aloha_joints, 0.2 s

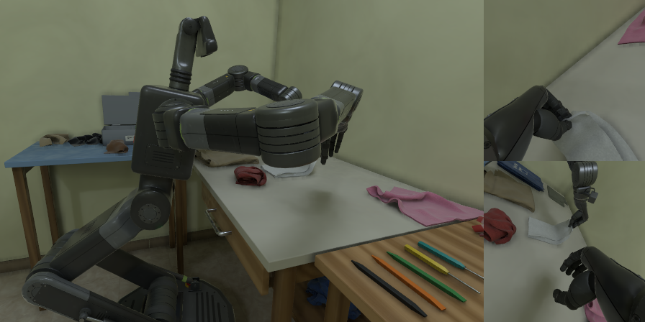R joints 110 58 -87 107 115 -57 -25, 488 -148 943, 5 13 -99, 32 94 14, 37, tips 15 21 124, 21 73 125, 4 73 125, -13 74 122, -28 75 109. L joints 131 35 -120 103 73 -65 83, 586 161 909, 2 1 -100, -98 -18 -2, 0, tips 14 -37 124, 21 -50 125, 3 -49 126, -13 -47 122, -28 -49 109. Torso joints 172. Base. Camera 105 -900 1139, 17 95 -26, 99 -17 4
[2.293, 0.606, -2.099, 1.797, 1.281, -1.133, 1.451, 0.00, 0.014, -0.037, 0.124, 0.021, -0.050, 0.125, 0.003, -0.049, 0.126, -0.013, -0.047, 0.122, -0.028, -0.049, 0.109, 1.915, 1.013, -1.523, 1.868, 2.014, -0.992, -0.440, 0.38, 0.015, 0.021, 0.124, 0.021, 0.073, 0.125, 0.004, 0.073, 0.125, -0.013, 0.074, 0.122, -0.028, 0.075, 0.109, 0.172, 0.000, 0.000, 0.000]

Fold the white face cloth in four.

[2.353, 0.622, -2.113, 1.900, 1.238, -1.154, 1.541, 0.00, 0.019, -0.069, 0.109, 0.019, -0.030, 0.117, 0.005, -0.040, 0.120, -0.013, -0.047, 0.122, -0.028, -0.049, 0.109, 1.918, 1.012, -1.523, 1.868, 2.014, -0.994, -0.439, 0.38, 0.015, 0.020, 0.125, 0.021, 0.073, 0.126, 0.004, 0.073, 0.125, -0.013, 0.074, 0.122, -0.027, 0.075, 0.110, 0.171, 0.000, 0.000, 0.000]
